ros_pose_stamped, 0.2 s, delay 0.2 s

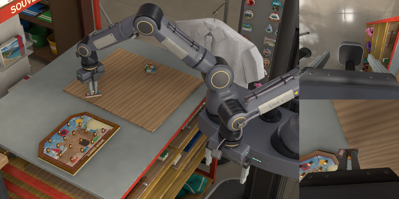R 271 -676 83, 0 0 -100, -98 18 0, 11. L 441 65 236, 0 0 -100, 0 -100 0, 110. Base. Camera 1308 476 1281, -60 -49 -63, -62 78 -1
right_pose: {position: {x: 0.2715, y: -0.6757, z: 0.0833}, orientation: {x: -0.641, y: 0.767, z: -0.001, w: 0.000}}
right_gripper: {position: 0.0106}
left_pose: {position: {x: 0.4407, y: 0.0655, z: 0.2359}, orientation: {x: -1.000, y: 0.000, z: 0.001, w: 0.001}}
left_gripper: {position: 0.1100}
base: {forward: 0.0000, left: 0.0000, turn_left: 0.000}

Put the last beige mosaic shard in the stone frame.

right_pose: {position: {x: 0.2817, y: -0.6574, z: 0.0836}, orientation: {x: -0.749, y: 0.662, z: 0.000, w: 0.000}}
right_gripper: {position: 0.0005}
left_pose: {position: {x: 0.4409, y: 0.0655, z: 0.2358}, orientation: {x: -1.000, y: 0.000, z: 0.000, w: 0.000}}
